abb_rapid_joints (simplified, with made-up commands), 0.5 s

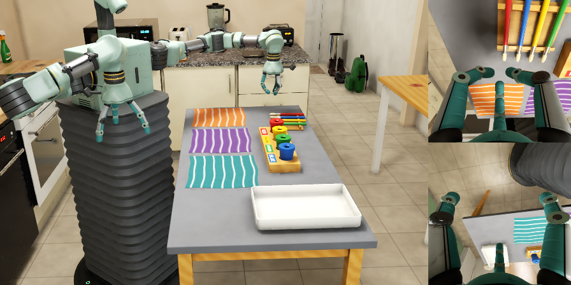R joints 102 56 -74 131 -116 133 120, 342 -248 252, 0 0 -100, 0 100 0, 142, tips 0 -82 147, 71 41 147, -71 41 147. L joints 78 89 -75 80 -129 115 -73, 348 660 131, 0 1 -100, 90 -44 -1, 22, tips 0 21 145, 17 -10 144, -15 -9 144. Torso joints 387. Base. Camera 1314 -1033 739, -56 72 -41, 80 60 -3
T_ROB_R: MoveAbsJ [102.0,56.3,-73.6,131.1,-115.8,132.6,120.1], v10, fine, tool0;
T_ROB_R: g_MoveTo 142.1;
T_ROB_R: Set_thumb [0.0,-81.8,146.7];
T_ROB_R: Set_index [70.7,40.8,146.7];
T_ROB_R: Set_middle [-70.7,40.8,146.7];
T_ROB_L: MoveAbsJ [78.4,89.0,-74.6,79.5,-129.3,114.7,-73.5], v10, fine, tool0;
T_ROB_L: g_MoveTo 22.5;
T_ROB_L: Set_thumb [0.0,20.9,144.6];
T_ROB_L: Set_index [16.5,-9.6,143.9];
T_ROB_L: Set_middle [-15.4,-8.7,144.1];
Set_torso [386.9];
Set_base [0.0,0.0,0.0];

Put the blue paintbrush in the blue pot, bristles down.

T_ROB_L: MoveAbsJ [77.1,84.5,-73.3,74.2,-130.0,114.1,-50.5], v60, fine, tool0;
T_ROB_L: g_MoveTo 33.8;
T_ROB_L: Set_thumb [0.0,25.2,146.1];
T_ROB_L: Set_index [21.6,-12.1,146.2];
T_ROB_L: Set_middle [-21.8,-12.6,146.4];
Set_base [0.0,-0.1,0.0];
